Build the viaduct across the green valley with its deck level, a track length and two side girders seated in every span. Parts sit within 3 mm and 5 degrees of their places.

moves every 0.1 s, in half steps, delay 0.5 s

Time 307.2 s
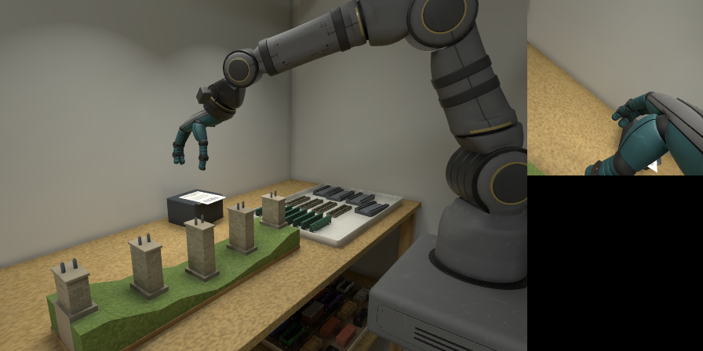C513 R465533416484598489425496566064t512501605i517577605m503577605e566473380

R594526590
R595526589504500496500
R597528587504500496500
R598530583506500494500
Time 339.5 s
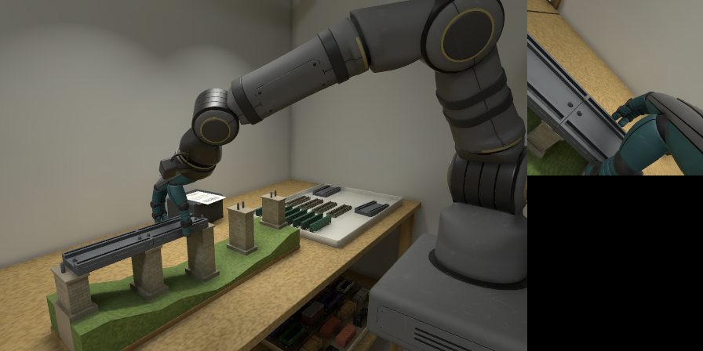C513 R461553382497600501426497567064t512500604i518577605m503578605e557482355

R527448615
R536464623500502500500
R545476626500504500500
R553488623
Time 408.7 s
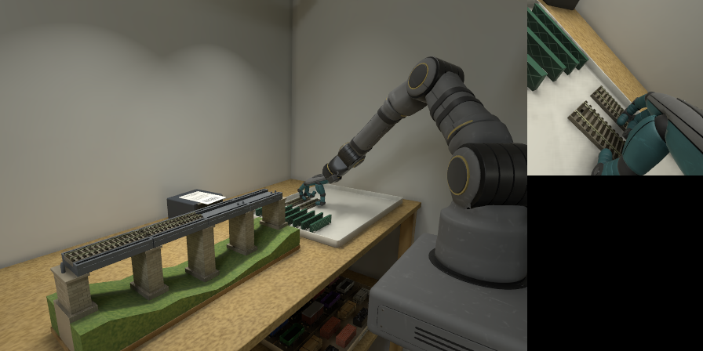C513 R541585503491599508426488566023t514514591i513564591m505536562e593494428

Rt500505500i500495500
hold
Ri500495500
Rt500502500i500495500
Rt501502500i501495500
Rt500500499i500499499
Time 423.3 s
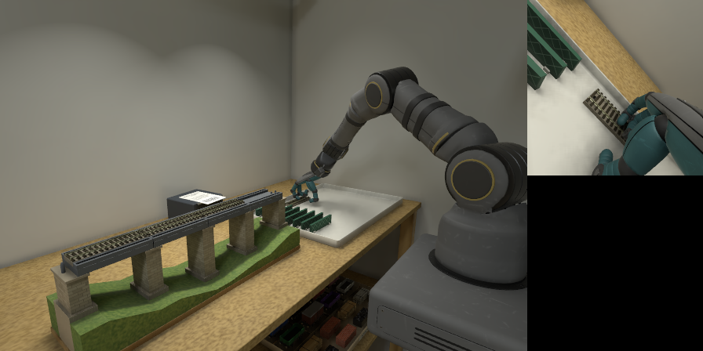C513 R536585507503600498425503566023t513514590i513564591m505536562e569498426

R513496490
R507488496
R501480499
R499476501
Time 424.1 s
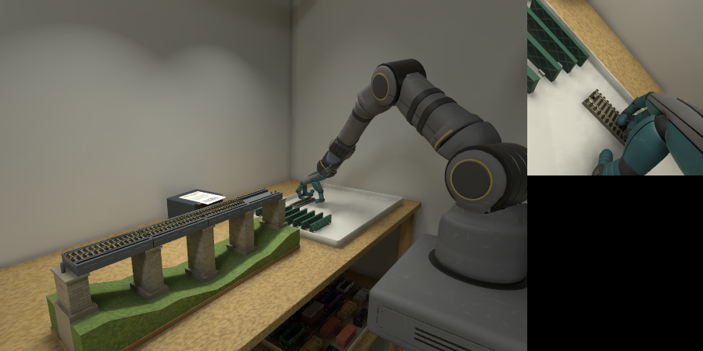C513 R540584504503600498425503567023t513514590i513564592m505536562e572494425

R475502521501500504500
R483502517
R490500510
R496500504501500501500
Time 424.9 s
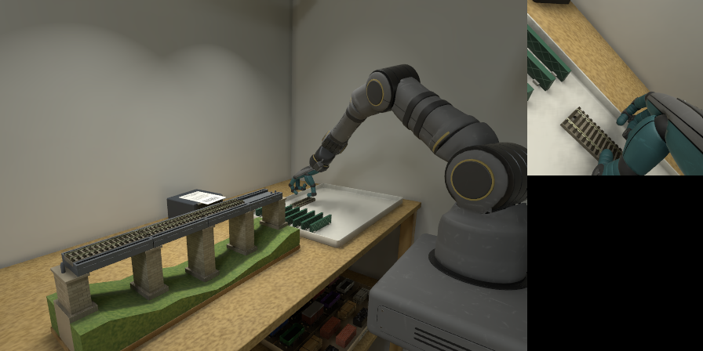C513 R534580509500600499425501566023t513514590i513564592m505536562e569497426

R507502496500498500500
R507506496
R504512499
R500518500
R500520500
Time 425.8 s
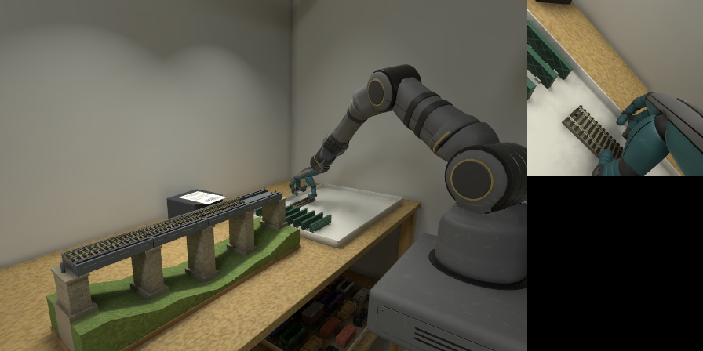C513 R535582508500600500425500566023t513514590i513564592m505536562e570497426

hold
hold
R500500500
hold
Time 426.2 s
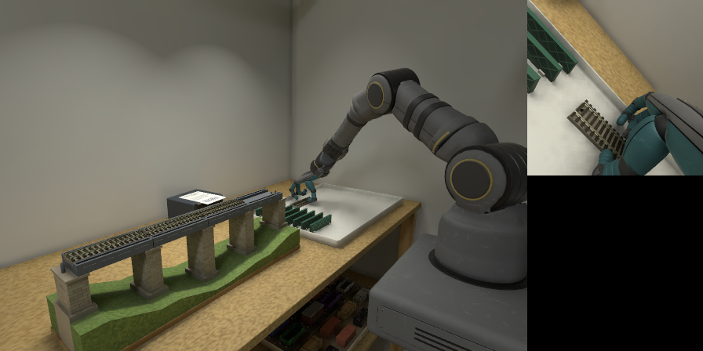C513 R535585508500600500425500566023t513514590i513564592m505536562e570499427

hold
Rt501504500i501495500
hold
Ri501495500
Rt500502500i500495500
Rt500502500i500495500
Rt500501501i500499500
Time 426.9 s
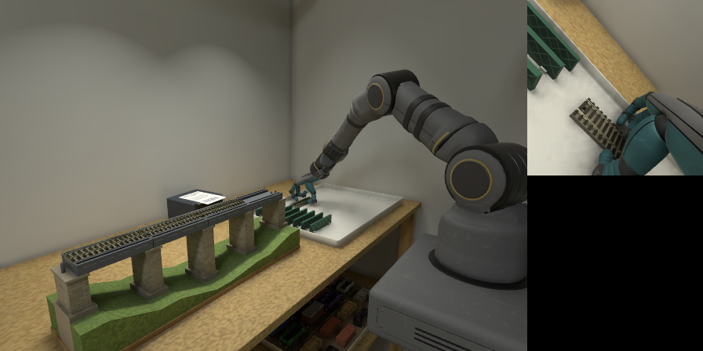C513 R535586508500600500425500566023t513514590i513564592m505536562e570499428

Rt500502500i500498499m500500499
Rt500505498i501495497m500500498
Rt500506498i501493497m500500497
Rm500500497
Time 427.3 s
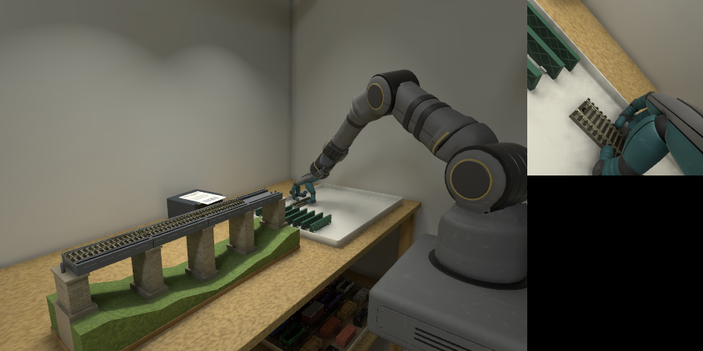C513 R535586508500600500425500566017t514518590i514558592m505536562e570499428

R500490500t501508498i502490497m500500497
R500474500m500500497
R493456487
R483446461t500508497m500500497e490452460
R471440434501500501500e492436442
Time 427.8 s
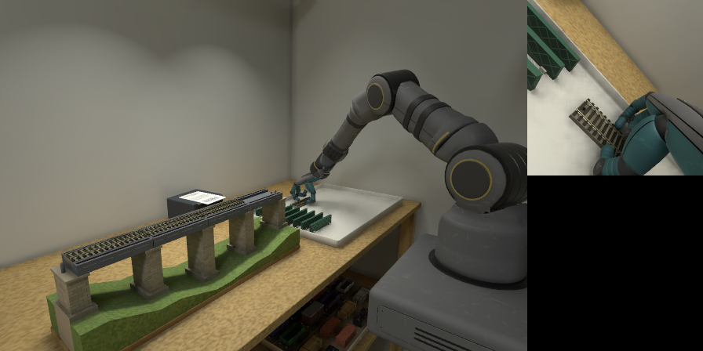C513 R535586508500600500425500566015t514519591i514558592m505536560e570499428

R463434414501500504500e498426428
R457432403501500504500m500501498
R455432397500500506500
R453436395500500506500
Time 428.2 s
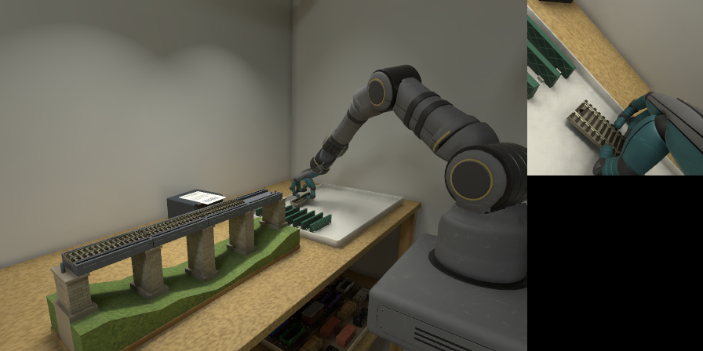C513 R534581507500600500425500566015t514519591i515557592m505536556e570497426

R455438394500500506500
R453440393500500506500
R452444391500500506500
R452448391501500507500
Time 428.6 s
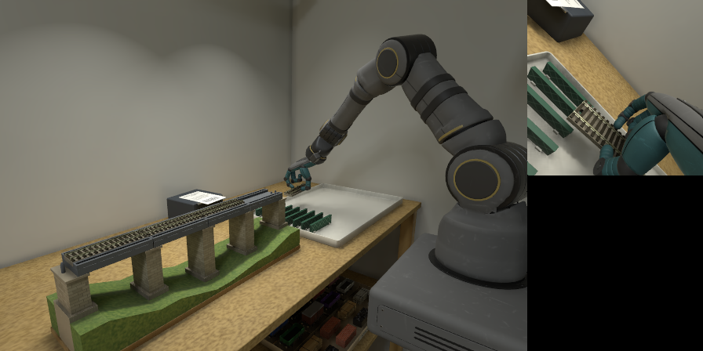C513 R527569491497600501425497566015t514519591i515557592m505537554e570484414

R451452390501498507500
R452456388
R449464385500500506500
R449474388
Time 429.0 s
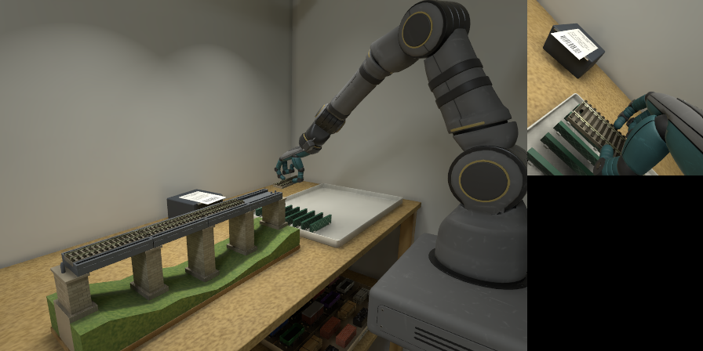C513 R518558472493600502425494566016t514519591i515557592m505537553e574474398

R452484394500500506500
R456494407
R464506421
R473512440
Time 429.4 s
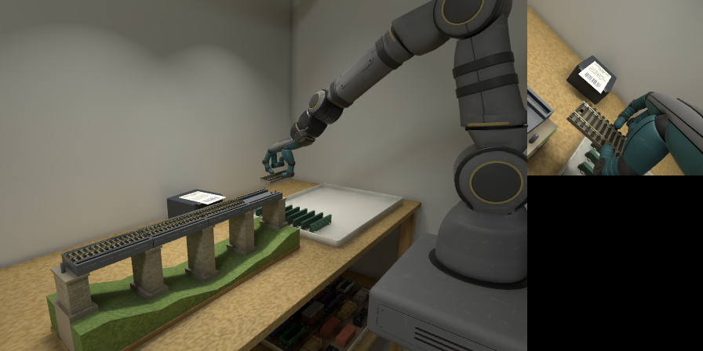C513 R509549451490599503425490565016t514519591i515557592m505537553e581469385

R481514457
R488510476
R495506489
hold
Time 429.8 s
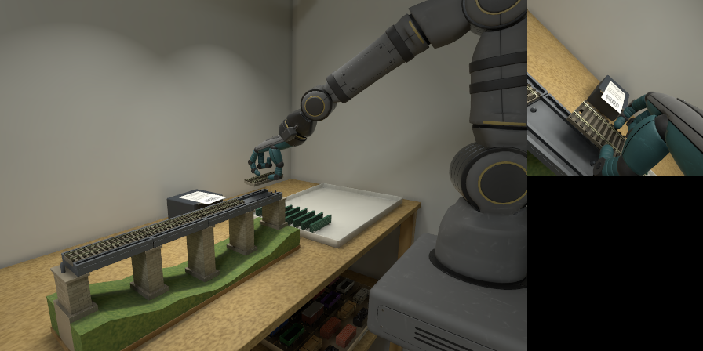C513 R500547432487599504425488565016t514519591i515557592m505537553e587467380

hold
R500500503
hold
Rt501508496i501491496m499498500
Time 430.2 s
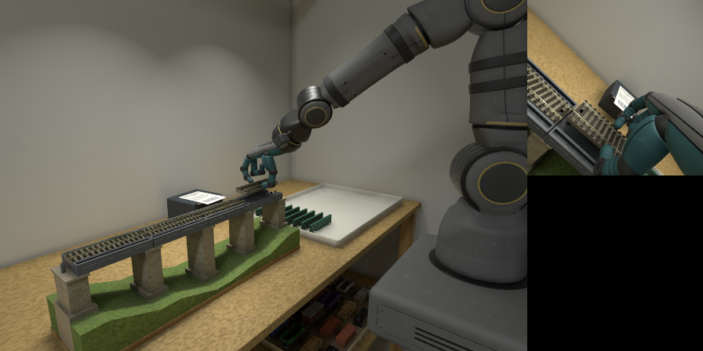C513 R497549424487599504425488565016t514519591i515557592m505537553e587467379

hold
Rm499498500
Rm500498500
hold
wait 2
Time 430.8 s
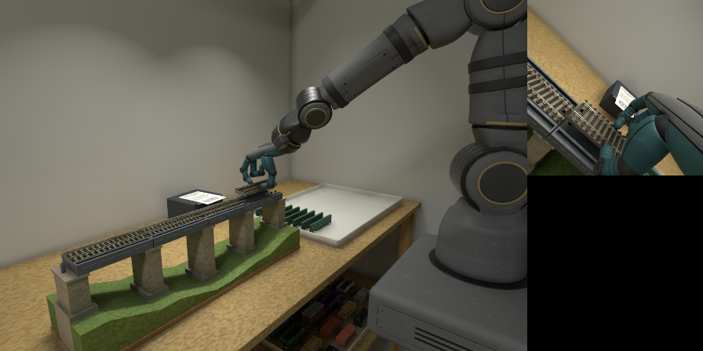C513 R497549424487599503425488565015t514519591i515557592m505536553e586467379

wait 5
R501500504
hold
hold
hold
R500510500500498500500
R500518503501496499500
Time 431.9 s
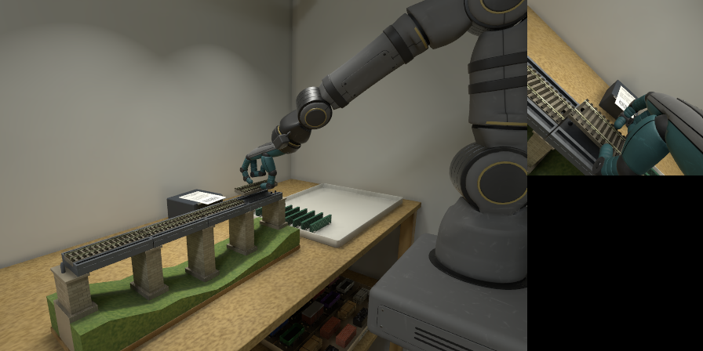C513 R497549424487599503425488565014t515519591i515557592m505534553e586467379

R500520503
R500516503
hold
R501504501
R503500500
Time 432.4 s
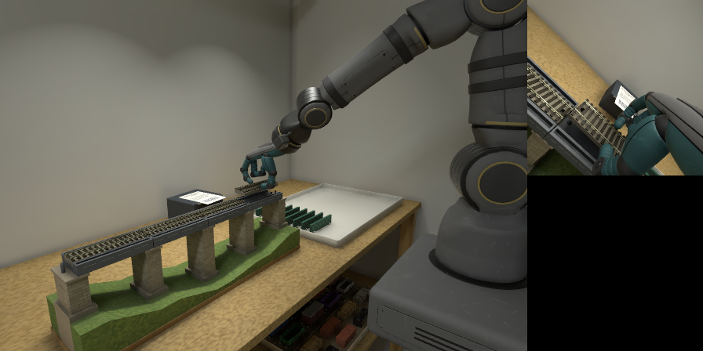C513 R497550424487599503425488565014t515519591i515557592m505534553e586468379

R504500499
R504500496
R504500499
R503500503496502496500
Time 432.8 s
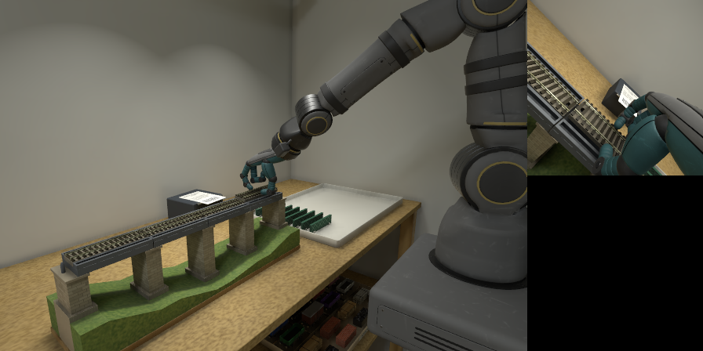C513 R497553424488599504424488564014t515519591i515557592m505534553e584468379

R500502506490500490500
R497502503488500487500
R496502501488498487500
R496504501
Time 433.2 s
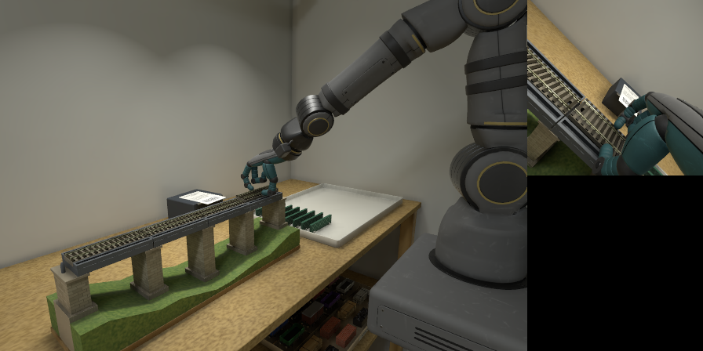C513 R498553424487599504424488564014t515519591i515557592m505534553e585468379

R496504501496500496500
hold
hold
hold
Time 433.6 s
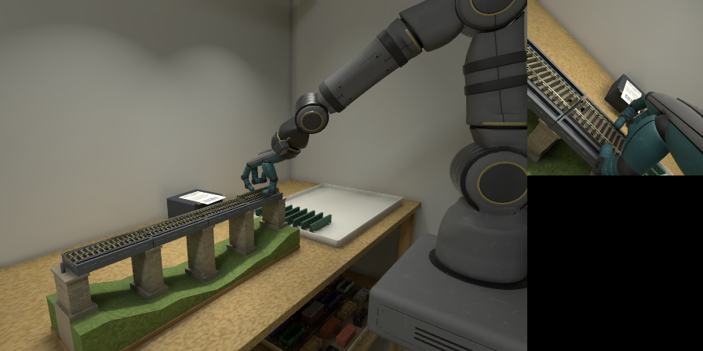C513 R498553424492600499424494565014t515519591i515557592m505534553e583468380

Rt500504498i501495498
Rt501500500i500499500
Rt500499500i500501500
Rt500498500i500502500
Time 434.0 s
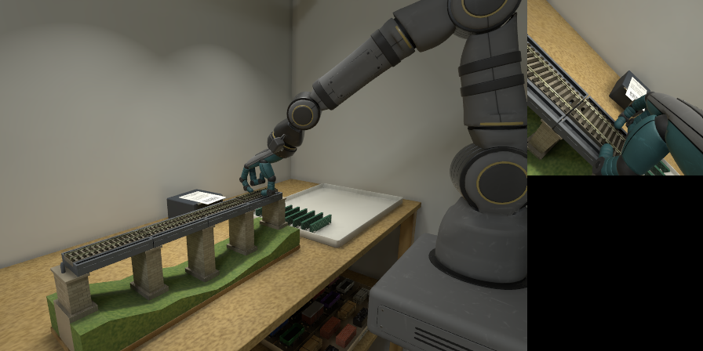C513 R497554424496600496424500565014t515519591i515557592m505534553e582468381

Rt499497500i499503500
Rt499495500i499506500m500500502
Rt499497499i499505499m500501505
Rm501500505
Rt499500500m501501505
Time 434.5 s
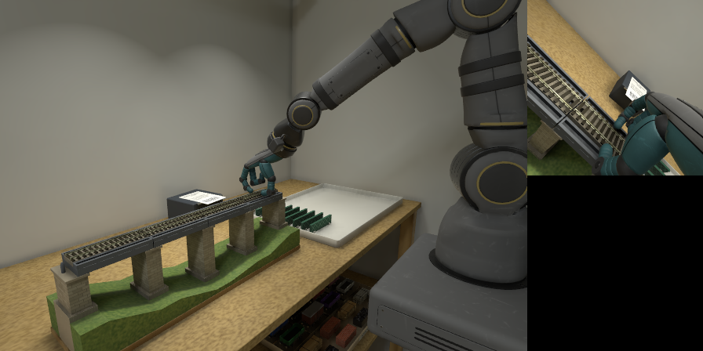C513 R497554424496600496424500565014t515519591i515558592m505534553e582468381

Rm500502504
Rm500502503
hold
Rm500501501
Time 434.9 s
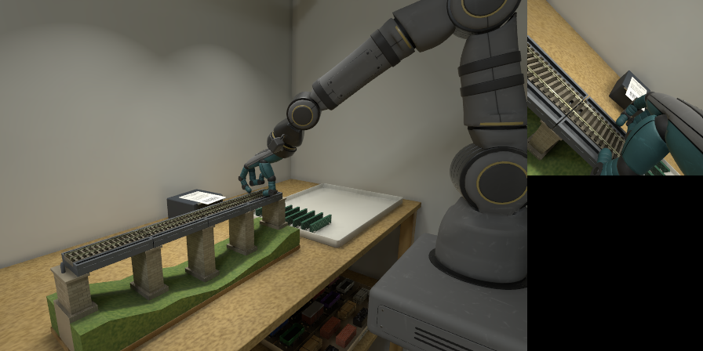C513 R497554424496600496424500565022t514514590i514564592m505534557e582468381

hold
R501492501m500500501
R501480501
R512472510
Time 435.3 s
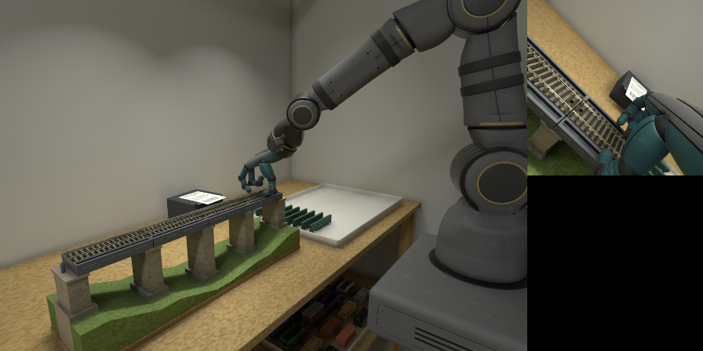C513 R497554424496600496424500565023t513514591i513564592m505536561e582468381

R532470525504500502500
R553478538506502503500
R564484544507502504500
R561494544507502504500
R553502538
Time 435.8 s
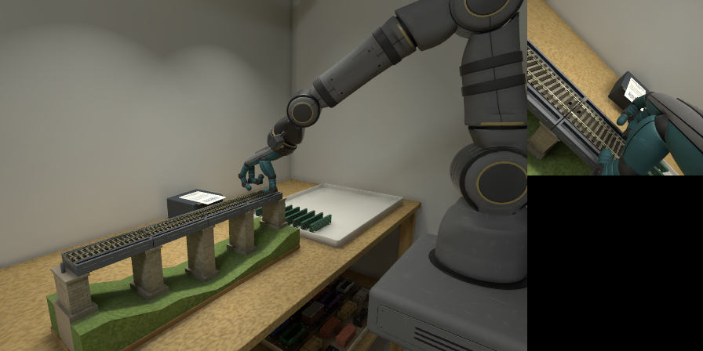C513 R497552424496600496424500565023t513514591i513564592m505536562e582468380

R540508531504500502500
R529510522
R517508515
hold
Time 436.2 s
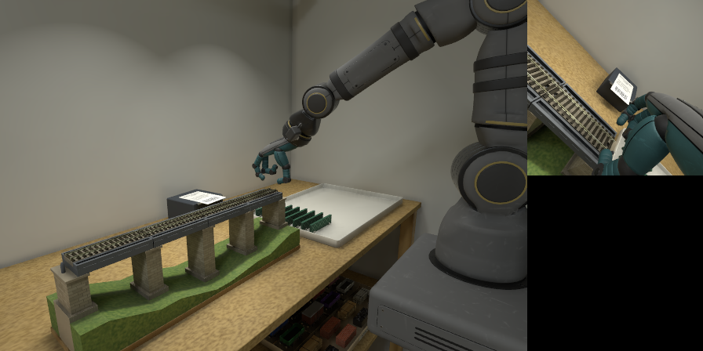C513 R507548430494600499424496565023t513514591i513564592m505536562e589467378

hold
hold
hold
Rt500499503i500503504m500500503
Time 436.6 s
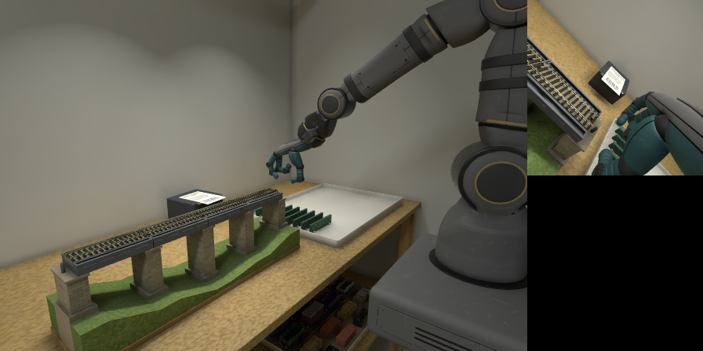C513 R514549436493600502425493565023t513514591i513564592m505536562e593467378

R501500501t501493510i500511511m499503517
Rt500483512i502519512m498521535
Rt500478509i503520507m498541537
Ri504512502m499548523
Rt499492500m500529509
Rt499497499m500517500
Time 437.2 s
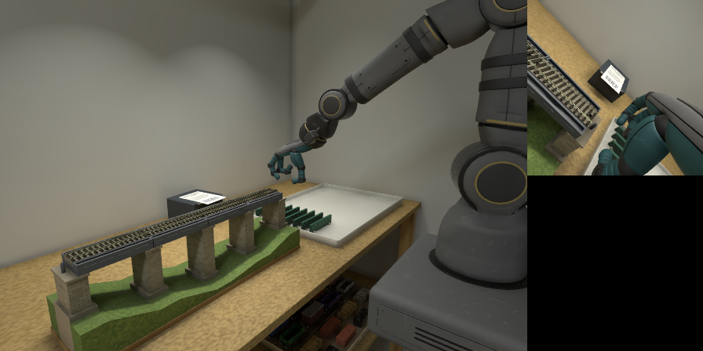C513 R514550436493600502425493565024t513514591i513565593m505536563e593467378

hold
R498500504t500503501i501495501m500499499
R501498516t500509501i500489501m500491500
R503498533t500514501i500486501m500488500
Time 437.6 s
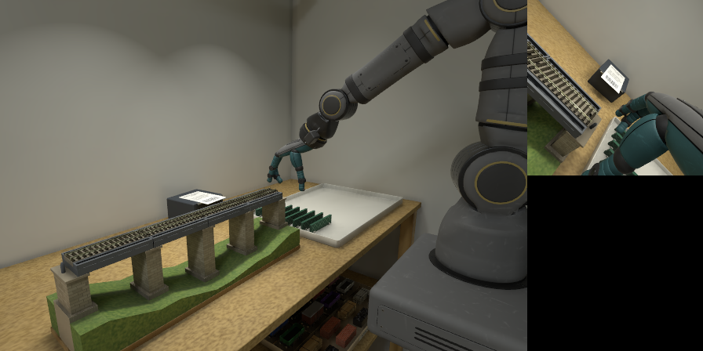C513 R515550436493600502425493565075t514493604i516589604m503573605e593467378

R503504552501500501500t500513500i500488500m500489500
R501516571t500510500i500489500m500489500
R503530582504502502500t500511500i500489500m500488500
R509542585507502502500t500513500i500489500m500488500
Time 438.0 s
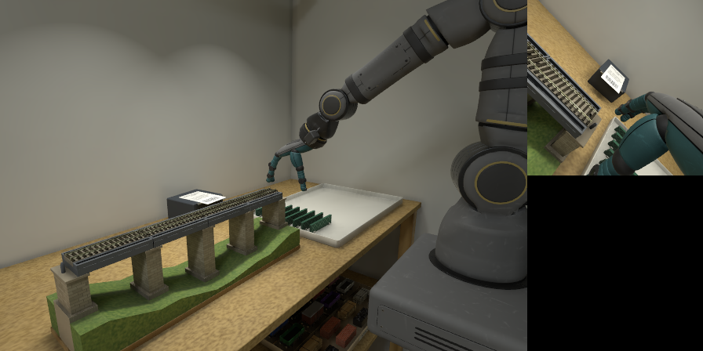C513 R514550436493600502425493565080t513491604i518587605m503588605e593467378

R522550570508502503500t500511500i500488500m500488500
R537556551507502504500t500510500i500491500m500487500
R554560526507502504500t500509500i500493500m500494500
R566560506507500504500t500504500m500495500
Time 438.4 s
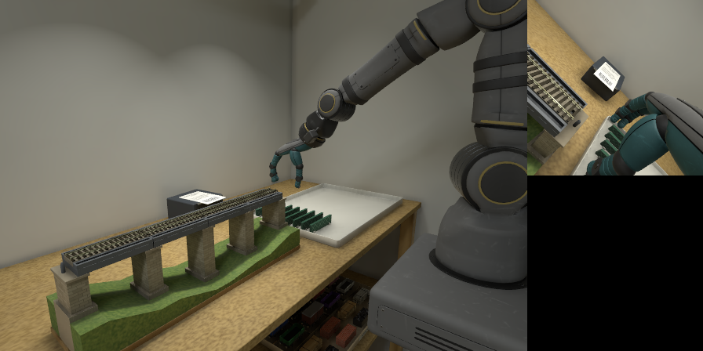C513 R515551444492600502425493565054t513506605i518571606m503573606e589467381

R574554491506500503500t500502500m500499500
R574548482506500503500t500504499i500496499m500496499
R564538481t500502500i500499500m500499500
R554530482503502500500
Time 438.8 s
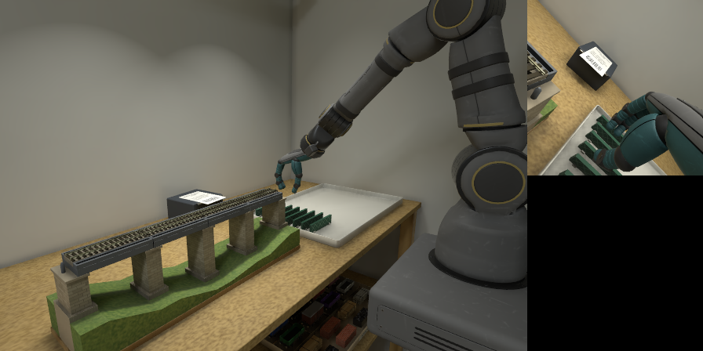C513 R518559457491599506426489566026t513519605i518557606m503558606e579469387

R540522490i500501500
R528516495500500500500
R514510500
hold
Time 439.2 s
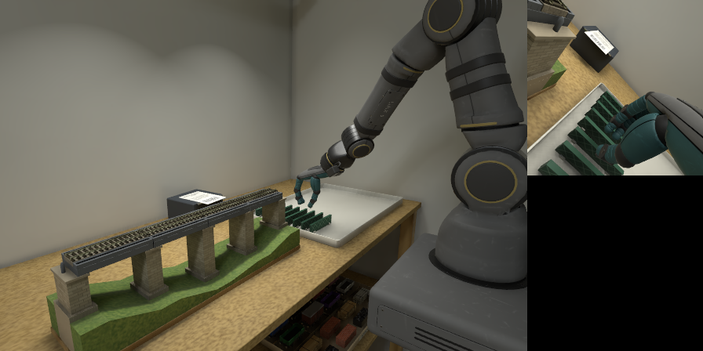C513 R531570457489599509426485566016t513524605i518552605m503553606e580470389

hold
hold
R500506500
R499512501
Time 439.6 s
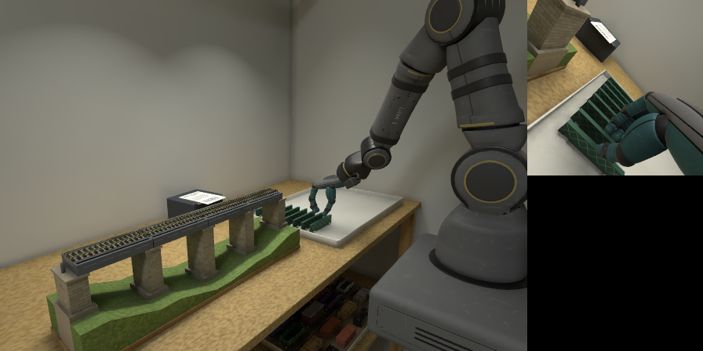C513 R539575454488599511427484566014t513525605i518552605m503553606e581470390

R499518501
R500518503500498500500
R501518501
R501516501
R500512500
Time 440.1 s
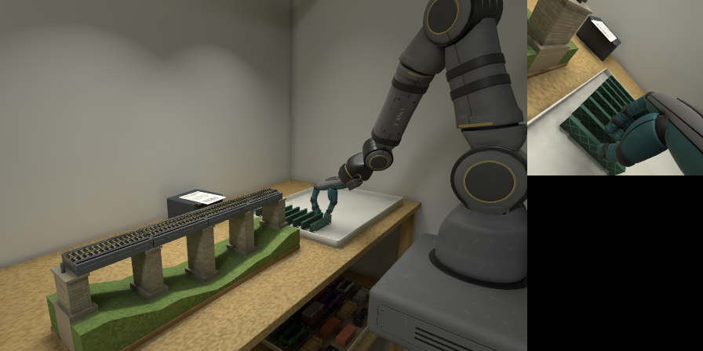C513 R540575454488599510427484566015t513525605i518552605m503553606e580470390

R499508501
hold
hold
R500500500
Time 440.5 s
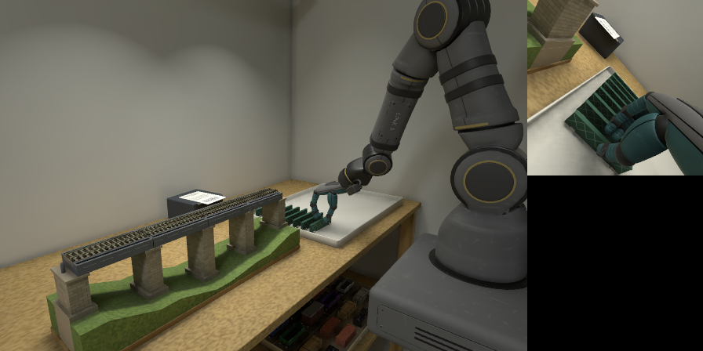C513 R540579454488599510426484565015t513525605i518552605m503553606e577471393

Rm500500499
hold
hold
Rt500503499i500499500
